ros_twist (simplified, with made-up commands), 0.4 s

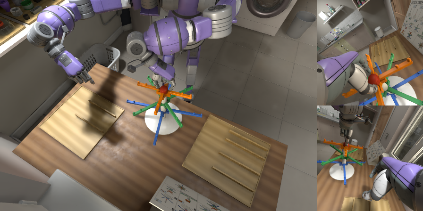R 479 -384 317, -11 24 -97, 68 73 10, 29, tips 15 16 125, 15 77 125, 6 43 74, -10 40 66. L 469 -63 294, 0 0 -100, -9 -100 0, 24, tips 15 -19 124, 15 -74 125, 6 -43 74, -10 -40 66. Base. Camera 930 -16 918, -51 -8 -86, -14 99 -1

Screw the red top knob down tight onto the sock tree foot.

right_twist: {linear: {x: 0.000, y: 0.000, z: 0.000}, angular: {x: 0.00, y: 0.00, z: 0.00}}
right_gripper: {position: 0.029}
right_thumb: {thumb_x: 0.000, thumb_y: 0.000, thumb_z: 0.000}
right_index: {index_x: 0.000, index_y: 0.000, index_z: 0.000}
right_middle: {middle_x: 0.000, middle_y: 0.000, middle_z: 0.000}
right_ring: {ring_x: 0.000, ring_y: 0.000, ring_z: 0.000}
left_twist: {linear: {x: 0.001, y: 0.003, z: -0.002}, angular: {x: 0.00, y: 0.00, z: 0.00}}
left_gripper: {position: 0.023}
left_thumb: {thumb_x: 0.001, thumb_y: -0.008, thumb_z: 0.000}
left_index: {index_x: 0.000, index_y: 0.004, index_z: 0.000}
left_middle: {middle_x: 0.000, middle_y: 0.000, middle_z: 0.000}
left_ring: {ring_x: 0.000, ring_y: 0.000, ring_z: 0.000}
cmd_vel: {linear: {x: 0.000, y: 0.000}, angular: {z: 0.000}}
